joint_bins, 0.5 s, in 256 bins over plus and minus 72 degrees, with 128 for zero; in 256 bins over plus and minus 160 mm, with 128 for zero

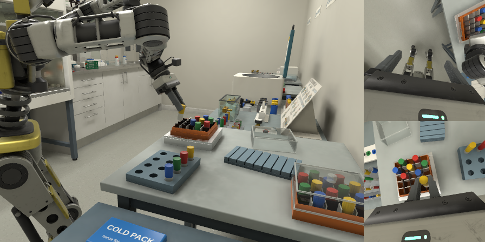R joints 102 37 -112 111 -116 94 -54, 480 -230 133, 36 -46 -81, -79 -62 0, 20. L joints 119 17 -89 88 117 -100 73, 402 27 326, 0 0 -100, 0 -100 0, 110. Torso joints 434. Base. Camera 25 -983 337, 50 82 -28, 86 -51 3

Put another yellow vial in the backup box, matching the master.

125 113 123 124 118 137 139 31 128 128 128 128 128 128 128 255 128 128 128 128
